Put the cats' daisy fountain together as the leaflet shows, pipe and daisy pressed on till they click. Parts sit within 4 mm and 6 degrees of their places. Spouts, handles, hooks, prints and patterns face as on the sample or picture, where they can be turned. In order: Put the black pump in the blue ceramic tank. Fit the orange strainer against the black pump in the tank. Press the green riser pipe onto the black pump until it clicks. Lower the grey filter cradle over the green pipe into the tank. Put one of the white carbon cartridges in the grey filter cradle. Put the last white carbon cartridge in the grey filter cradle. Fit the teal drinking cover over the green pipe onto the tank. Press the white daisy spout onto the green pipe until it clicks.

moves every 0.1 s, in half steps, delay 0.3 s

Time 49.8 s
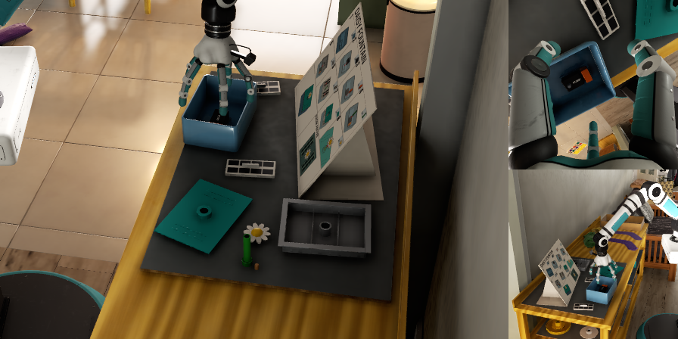C541 R481798653494597478400495505150t500418647i580474647m549568647r451568647l420474647e416673625

R518498395506522494500t500504500i490503500m494491500r506492500l510503500
R520498393504520494500t500506500i490503500m494491500r506492500l510503500
R518500393504516496500t500507500i489504500m494491500r506491500l510503500
R518500393506514496500t500508500i489504500m493491500r506491500l511504500
R520502395506512496500t500508500i489504500m493491500r506491500l511504500
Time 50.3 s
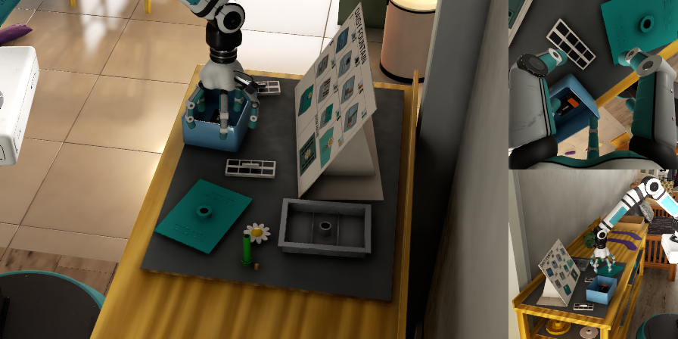C541 R486797628495599484403499523122t500429647i565479646m540555647r460555647l435479647e417668612

R520502395506512496500t500508500i489503500m493491500r507491500l511504500
R520502395506512496500t500508500i489503500m493490500r507491500l511504500
R518502393506512496500t500508500i489504500m493490500r507490500l511504500
R518504393504512498500t500509500i489504500m493490500r507490500l511504500
R518506395504514498500t500510500i489504500m493491500r507490500l511503500
